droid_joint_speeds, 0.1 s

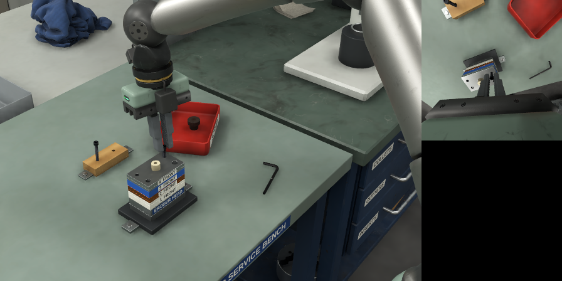R joints 37 51 55 87 -38 72 -140, 590 -26 125, -13 3 -99, -27 -96 0, 10. Torso joints 571. Camera -35 583 741, 53 -63 -58, -77 -64 0

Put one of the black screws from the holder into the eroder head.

[0.10, -0.14, -0.01, 0.35, -0.15, -0.46, 0.15, 0.92, -0.001]
